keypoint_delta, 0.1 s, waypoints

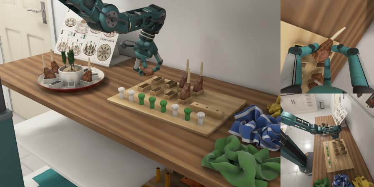R 25 472 1346, 7 91 42, 66 -35 66, 42, tips 0 -35 152, 19 11 151, -27 16 151. Base. Camera 1415, 0 40 92, 100 1 0

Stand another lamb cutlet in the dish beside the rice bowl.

R519498481481494495422503500t500514495i494492496m510488495 B500500500
